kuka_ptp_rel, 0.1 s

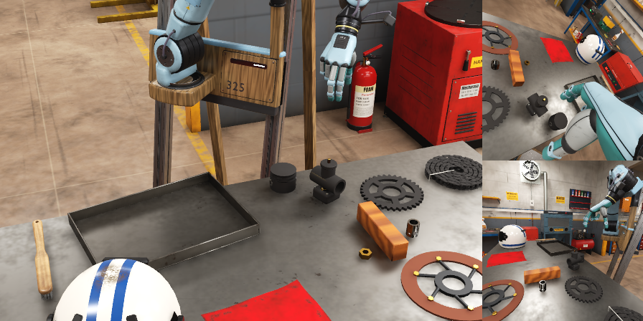R joints -80 21 15 99 -46 70 113, 310 491 278, 0 0 -100, 100 2 0, 91, tips 15 -7 124, 24 97 126, 6 101 125, -10 40 66, -21 39 59. Torso joints 678. Camera 1825 953 998, -77 -38 -52, -44 90 -1

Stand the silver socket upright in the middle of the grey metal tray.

PTP_REL {A1 1.00, A2 1.70, A3 -0.03, A4 -1.16, A5 -1.48, A6 -2.75, A7 -2.73}
GRIP(73.7)
SET_thumb({thumb_x 0.1, thumb_y 3.6, thumb_z 0.0})
SET_index({index_x 0.0, index_y -3.5, index_z 0.2})
SET_middle({middle_x 0.0, middle_y -3.5, middle_z 0.0})
